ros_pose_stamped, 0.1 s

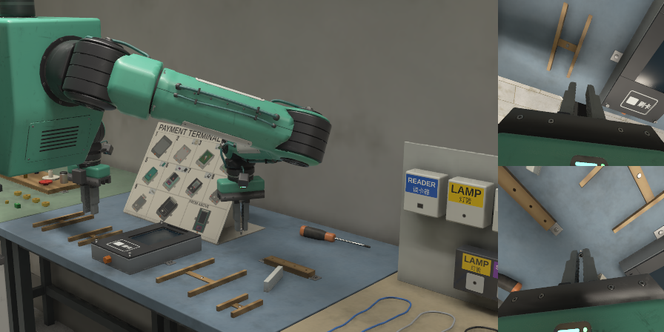R 514 -185 88, 1 0 -100, -86 50 -1, 8. L 305 165 105, 0 1 -100, 20 -98 -1, 17. Base. Camera -654 -1344 638, 70 68 -23, 70 -72 0
right_pose: {position: {x: 0.5142, y: -0.1848, z: 0.0877}, orientation: {x: -0.498, y: 0.867, z: -0.003, w: 0.002}}
right_gripper: {position: 0.0077}
left_pose: {position: {x: 0.3047, y: 0.1645, z: 0.1048}, orientation: {x: -0.995, y: -0.100, z: 0.001, w: 0.005}}
left_gripper: {position: 0.0175}
base: {forward: 0.0000, left: 0.0000, turn_left: 0.000}

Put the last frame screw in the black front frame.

right_pose: {position: {x: 0.4944, y: -0.1261, z: 0.0937}, orientation: {x: -0.498, y: 0.867, z: -0.002, w: 0.003}}
right_gripper: {position: 0.0000}
left_pose: {position: {x: 0.2776, y: 0.1111, z: 0.0971}, orientation: {x: -0.980, y: -0.200, z: -0.002, w: 0.004}}
